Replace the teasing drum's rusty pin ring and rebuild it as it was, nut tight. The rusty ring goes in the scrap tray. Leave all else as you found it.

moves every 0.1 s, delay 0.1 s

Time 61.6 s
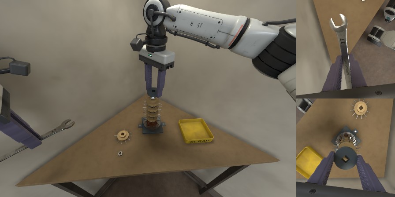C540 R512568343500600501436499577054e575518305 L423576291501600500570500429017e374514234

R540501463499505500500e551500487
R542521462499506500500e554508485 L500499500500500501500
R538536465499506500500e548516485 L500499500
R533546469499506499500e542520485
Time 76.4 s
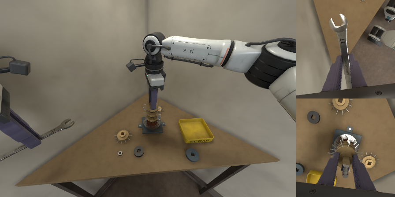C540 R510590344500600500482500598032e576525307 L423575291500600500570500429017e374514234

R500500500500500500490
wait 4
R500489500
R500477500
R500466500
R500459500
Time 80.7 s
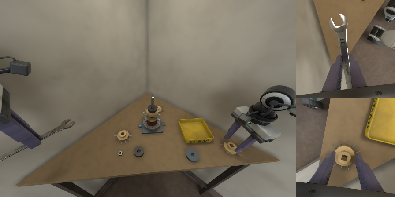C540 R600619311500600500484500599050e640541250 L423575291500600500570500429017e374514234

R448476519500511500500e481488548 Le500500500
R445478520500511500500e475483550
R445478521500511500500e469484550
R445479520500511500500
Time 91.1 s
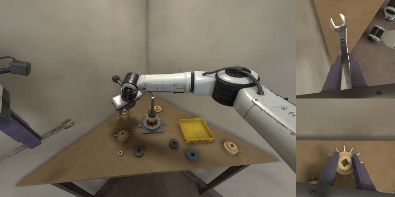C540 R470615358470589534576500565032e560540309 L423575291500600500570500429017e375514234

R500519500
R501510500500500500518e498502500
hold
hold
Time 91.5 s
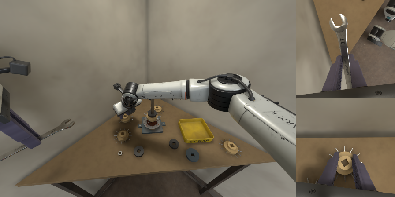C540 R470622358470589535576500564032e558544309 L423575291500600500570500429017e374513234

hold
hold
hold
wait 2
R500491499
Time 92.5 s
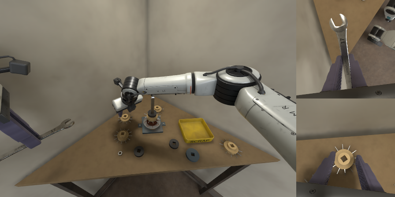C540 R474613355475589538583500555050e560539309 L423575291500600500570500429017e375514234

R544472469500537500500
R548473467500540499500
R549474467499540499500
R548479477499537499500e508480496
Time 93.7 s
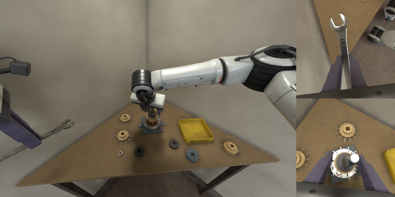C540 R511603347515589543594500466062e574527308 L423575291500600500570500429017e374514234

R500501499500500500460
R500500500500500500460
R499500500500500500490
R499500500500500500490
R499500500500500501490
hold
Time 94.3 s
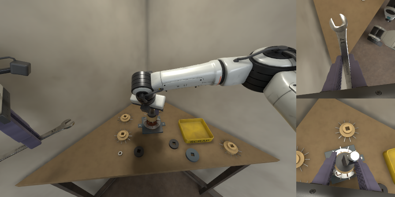C540 R511603347516589543594500466044e573528308 L423575291500600500570500429017e374514234

hold
hold
hold
R499490500
R499479500
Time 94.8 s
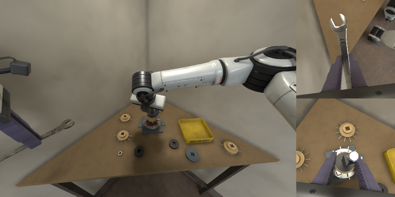C540 R511603347515589543594500466044e574528308 L423575291500600500570500429017e374514234

R499467500500500500500
R499459500
R499456500
R499456500
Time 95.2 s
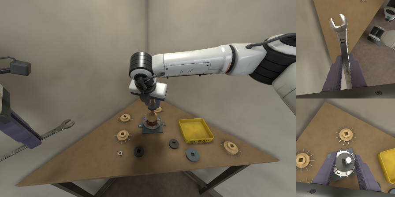C540 R511588347516589543594500466044e574522307 L423575291500600500570500429017e374514234

R499456500
R501457501e501478492
R510461505
R523469511
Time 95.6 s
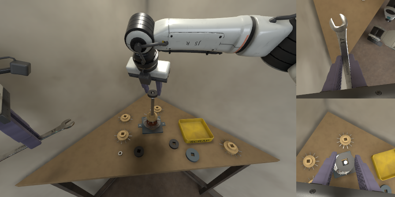C540 R512569347515589543594500467044e575513304 L423575291500600500570500429017e375514234

R539489519
R548510523
R542533520
R530550514
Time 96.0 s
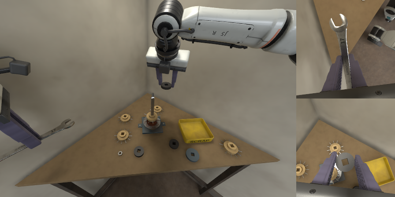C540 R529568355515589543594501466044e587512301 L423575291500600500570500429017e374514234

R521559510
R517561509e512526502
R516561508e510524501
R515561507
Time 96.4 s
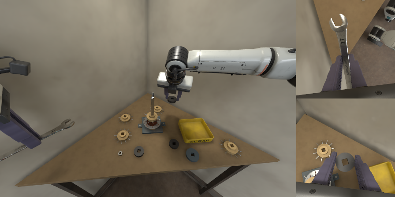C540 R538594360516589543594500466044e596524301 L423575291500600500570500429017e374514234

R514558506
R511553505
R506543503
R502531501
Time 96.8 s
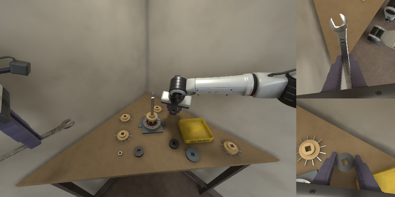C540 R544619362515589543594500466044e598536302 L423575291500600500570500429017e374514234

R500518500
R500509500500500500518
R500503500
hold
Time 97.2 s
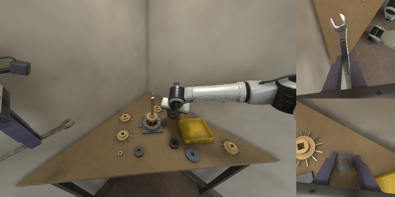C540 R544626363515589543594500466044e597541302 L423575291500600500570500429017e374514234

hold
hold
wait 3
R500489500
R498476498500498500488e504486498
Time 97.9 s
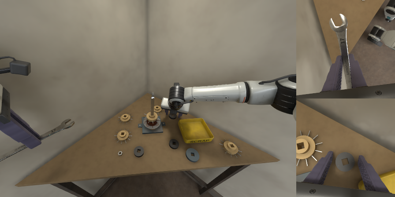C540 R544626363515589543594500466062e597541302 L423575291500600500570500429017e374514234

R490464489503488501500e515479492
R480459478505475501500
R470462465507462501500
R461466456509453502500
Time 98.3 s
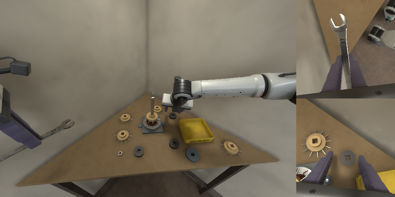C540 R539612358506587549599502485054e603534299 L423575291500600500570500429017e374514234

R455471454510450502500e531492477
R453475462510452502500e518493484
R456488488506468501500e499495501
R463502515502485501500e479499516
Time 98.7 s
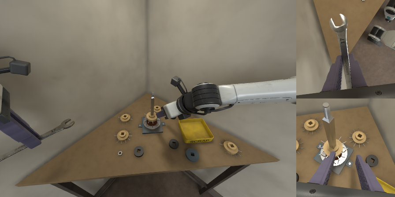C539 R521599340467579551584501554050e615530290 L423575291500600500570500429017e374514234

R474515521
R486521514
R495517507
R498510503501500501460
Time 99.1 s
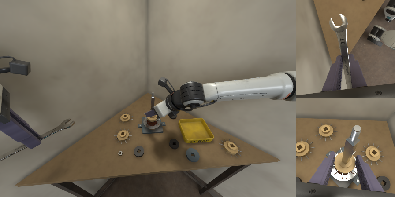C540 R509603345460578548576500565050e607532296 L423575291500600500570500429017e375514234

R500505501501500500460
R501501500500500500460
R500500500500500500460
R500500500500500500490
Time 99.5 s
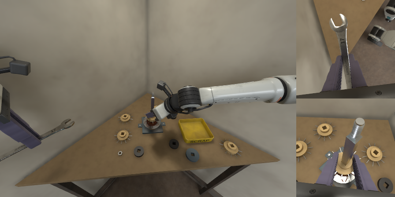C540 R509606346459578548576500565033e607534297 L423575291500600500570500429017e374514234

R500500500500500500490
R500500500500500500490
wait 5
R500490500
R500479499
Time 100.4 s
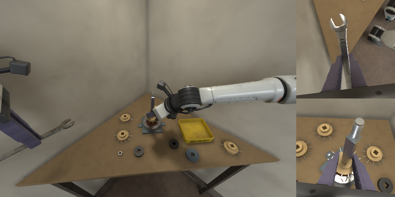C540 R509606346459578548576500565032e607534297 L423575291500600500570500429017e374514234

R500467500e502481496
R500461500e501477495
R500457500
R500457500
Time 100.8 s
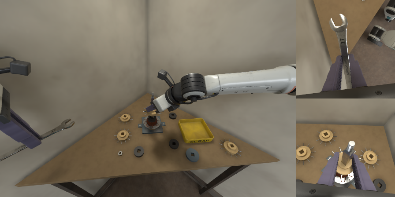C540 R509593346459578548576500565032e608527295 L423575291500600500570500429017e374514234

R500457500
R500458500
R500458500e499481494
R496459498e496480495
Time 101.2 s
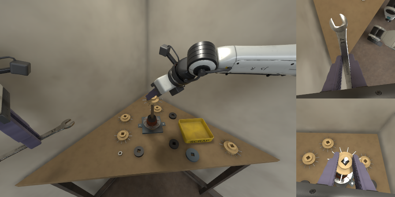C540 R509576346459578548576500565032e608519292 L423575291500600500570500429017e374514234

R481468489500499500500e486482502
R465482479500497500500e475484509
R454500473500495500500e467487513
R450516471500495500500
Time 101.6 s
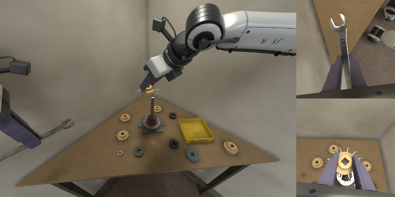C540 R501560341458578547575500566032e602511293 L423575291500600500570500429017e374514234

R453531473500495500500
R458540475500494501500
R461545476500494501500
R462546477500495501500e461518515
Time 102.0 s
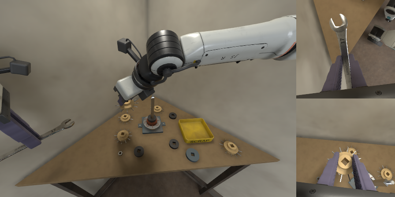C540 R480572330455578544569500572032e585511301 L423575291500600500570500429017e375514234

R462546477500495501500e459521513
R462546477500494500500e459525511
R462546478500494500500e458529508
R463546478500495501500e458531504
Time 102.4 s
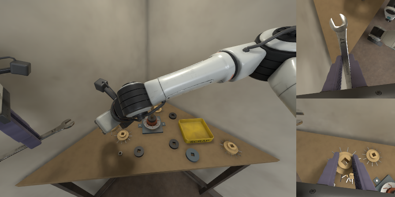C540 R463593320451578540563500578032e567521307 L423575291500600500570500429017e374514234

R467545480500496501500e462533501
R474544484500496500500e470531499
R485538491e482527499
R495530498e491522499
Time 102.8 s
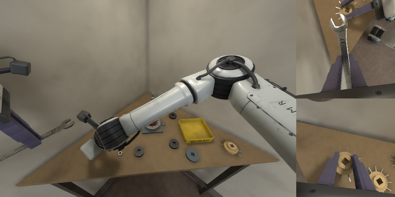C540 R448613311449578536558500582032e550534308 L423575291500600500570500429017e375514234

R500519500
R501510500500500500518
R500502501
hold
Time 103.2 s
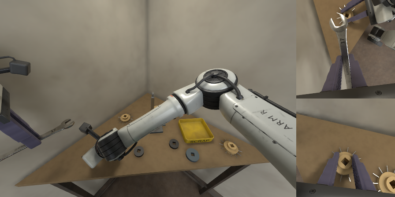C540 R447622310448578536557500582032e548541307 L423575291500600500570500429017e374514234

R500500500
hold
hold
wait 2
R501489500
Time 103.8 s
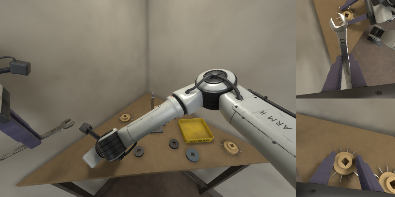C540 R447622310448578536557500582050e548541307 L423575291500600500570500429017e374514234

R505478502500501500512
R523475508500505500500e520479503
R542477514500509500500e534479504
R556482518500512500500e545484503
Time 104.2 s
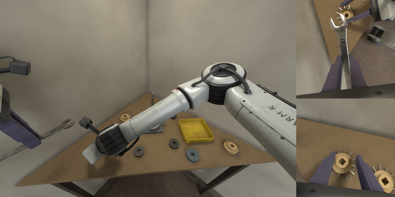C540 R451615312450578538560500580052e552535308 L423575291500600500570500429017e375514234

R563487521500514500500e550489500
R566490522500514500500e553491496
R566489521500514499500e553490492
R566490521500515499500e553490488
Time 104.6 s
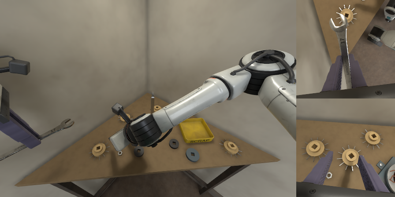C540 R477608320457577547574500567062e574529308 L423575291500600500570500429017e374514234

R566491522500515499500e554493484
R562492526500514499500e550496481
R552494531500513500500e540496481
R525501536500509500500
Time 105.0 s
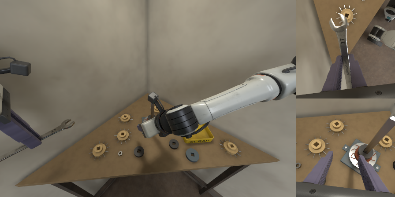C540 R502604328467577554585500552062e598527301 L423576291500600500570500429017e374514234

R499508539
R490517529
R492521517
R496517508e491507505
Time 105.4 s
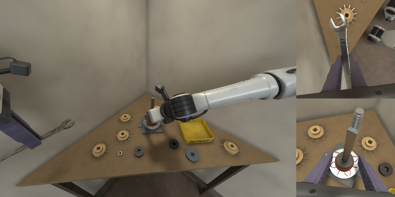C540 R510607344473578557590500543062e599529300 L423576291500600500570500429017e375514234

R499509502500500500460e496502502
R500503500500500500460
R500501500500500500460
hold
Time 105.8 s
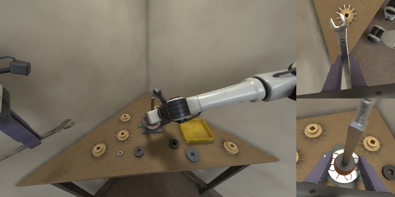C540 R509612347473578557590500543062e597531302 L423575291500600500570500429017e375514234

R500500499500500500460
R500500499500500500490
R500500500500500500490
R500500500500500500490
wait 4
R500490500
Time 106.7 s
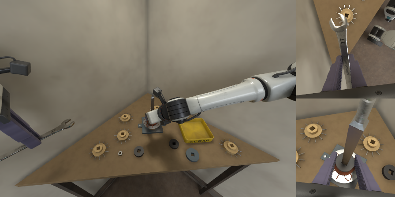C540 R509612347473578557590500543044e597531302 L423575291500600500570500429017e374514234

R500479500
R500468500
R500461500e504476493
R500457499e503473492
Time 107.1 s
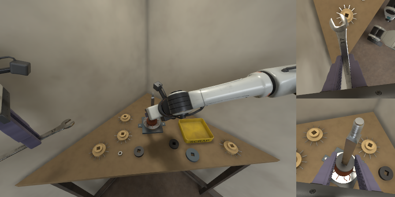C540 R509604347473577557590500543044e598527301 L423575291500600500570500429017e374514234

R500457500e505475491
R500457500
R500457500
R500457500
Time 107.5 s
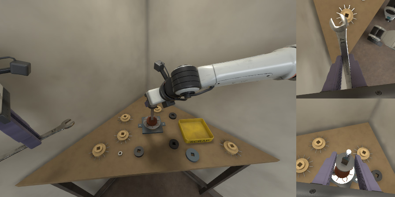C540 R509587347473577557590500543044e600516297 L423575291500600500570500429017e374514234

R500459498500501500500
R502463488500504500500e499479490
R504471474500508500500e496477490
R506490457500514500500e489477493
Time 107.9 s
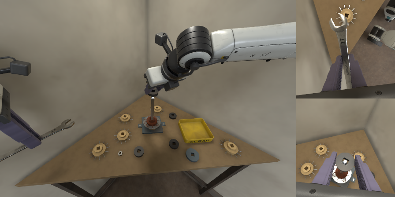C540 R510567344474577558591500540044e601508292 L423575291500600500570500429017e374514234

R508511449500519500500
R508535457500521499500
R506551469499521499500
R505560478499520500500e447512523
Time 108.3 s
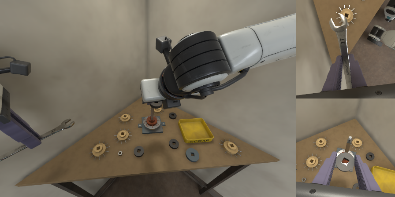C539 R512570326490577563599500516044e592501293 L423575291500600500570500429017e374514234

R504562481499520500500e445521523
R504562482500520500500e445531522
R504561483500519501500e449538517
R503558484500516501500
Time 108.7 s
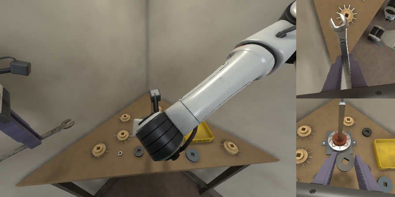C540 R514597316510577562599499485044e568510303 L423575291500600500570500429017e374514234

R502553487500513500500
R501542493500507500500
R500532497499503501500
R501519499
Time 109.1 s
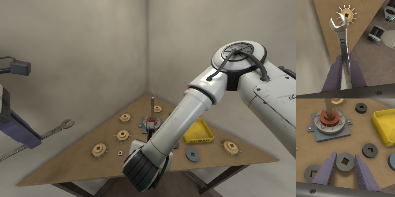C540 R515620311522577560594500467044e552527307 L423575291500600500570500429017e375514234

R501509500500500500518
hold
hold
R500501500
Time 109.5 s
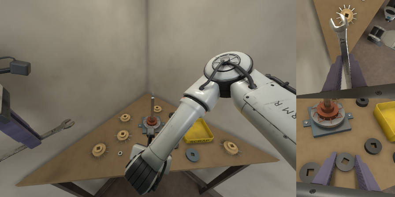C540 R515625311522577560594500466044e551531308 L423575291500600500570500429017e374514234

hold
hold
hold
hold
R500491500
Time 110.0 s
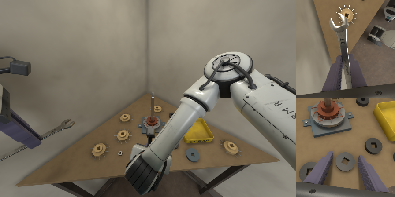C540 R515626311522577559594500466062e551531308 L423575291500600500570500429017e374514234

R499481501500499500488e505483499
R497470508500497500500e512474498
R494463518500493500500e520469496
R489467533500487500500e530471496
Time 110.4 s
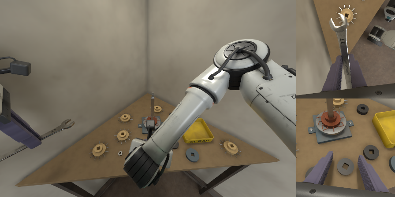C540 R515618313520577560595500468062e554525307 L423575291500600500570500429017e374514234

R486476546500484500500e533479496
R489486551500487500500e529488497
R494495548500491500500e523497499
R499503543501495501500e516505501
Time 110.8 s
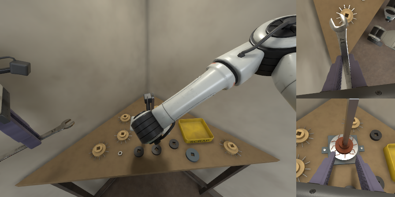C540 R510607333508578562599500489050e566515305 L423575291500600500570500429017e374514234

R502510536501498501500e509508502
R502516523
R500519511
R500515503
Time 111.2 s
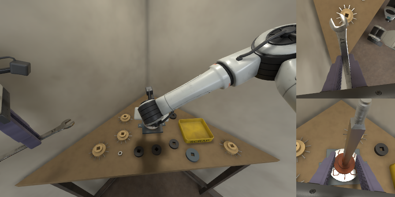C540 R510611346505578563600500492050e571518306 L423575291500600500570500429017e374514234

R500508500500500500460
R500504499500500500460
R500502500500500500460
R500500500
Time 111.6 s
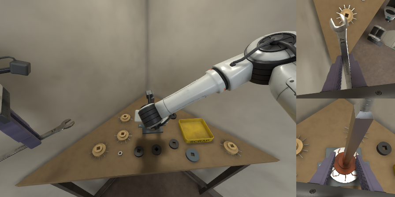C540 R510615347505578563600500492050e570522307 L423575291500600500570500429017e374514234

R500500500500500500460
R499500500500500500490
R499500500500500500490
R499500500500500500490
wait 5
R499489499
